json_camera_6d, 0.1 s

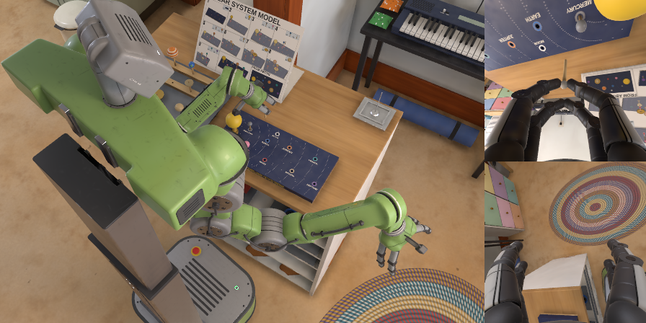R 436 230 1229, 45 49 75, -67 74 -8, 126, tips 18 -74 147, 18 74 147, -18 74 147, -18 -74 147. L 87 -204 1598, 49 16 86, -61 -64 47, 7, tips 18 9 146, 18 -14 146, -18 -6 146, -18 4 146. Base. Camera 2260, -3 -52 -85
{"right": {"position": [0.436, 0.230, 1.229], "rotation": [0.589, 0.469, -0.658, -0.673, 0.735, -0.080], "gripper": 0.126, "thumb": [0.018, -0.074, 0.147], "index": [0.018, 0.074, 0.147], "middle": [-0.018, 0.074, 0.147], "ring": [-0.018, -0.074, 0.147]}, "left": {"position": [0.087, -0.204, 1.598], "rotation": [-0.620, 0.754, 0.216, -0.614, -0.638, 0.466], "gripper": 0.007, "thumb": [0.018, 0.009, 0.146], "index": [0.018, -0.014, 0.146], "middle": [-0.018, -0.006, 0.146], "ring": [-0.018, 0.004, 0.146]}, "base": [0.000, 0.000, 0.000]}

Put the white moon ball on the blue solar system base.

{"right": {"position": [0.436, 0.230, 1.229], "rotation": [0.589, 0.468, -0.659, -0.673, 0.735, -0.080], "gripper": 0.126, "thumb": [0.018, -0.074, 0.147], "index": [0.018, 0.074, 0.147], "middle": [-0.018, 0.074, 0.147], "ring": [-0.018, -0.074, 0.147]}, "left": {"position": [0.121, -0.168, 1.598], "rotation": [-0.662, 0.708, 0.244, -0.542, -0.678, 0.496], "gripper": 0.000, "thumb": [0.018, -0.006, 0.139], "index": [0.018, 0.009, 0.135], "middle": [-0.018, 0.015, 0.134], "ring": [-0.018, -0.019, 0.133]}, "base": [0.000, 0.000, 0.000]}
